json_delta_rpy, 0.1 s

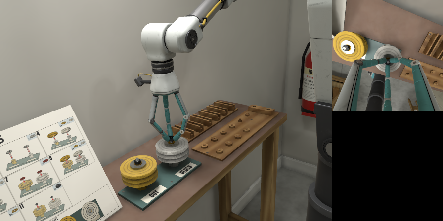R 439 90 102, 0 0 -100, -9 -100 0, 12, tips 0 -11 199, 10 7 199, -12 7 199. Base. Camera -159 565 515, 72 -57 -39, -65 -75 -10

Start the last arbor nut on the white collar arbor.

{"arm": {"grip": 0.00, "middle": {"middle_x": 1.2, "middle_y": 0.4, "middle_z": 0.0}}}
